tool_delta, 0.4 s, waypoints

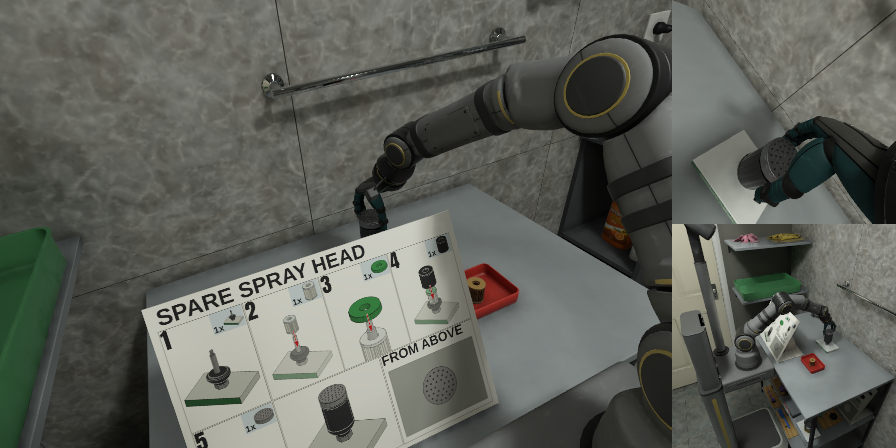R 28 451 685, 3 100 -2, -55 3 83, 63, tips 13 1 105, 18 77 105, 3 77 106. Base. Camera 575, -6 55 83, 99 10 0

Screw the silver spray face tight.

R497503494497500395501t500500500i500500500m500500500 B500500500
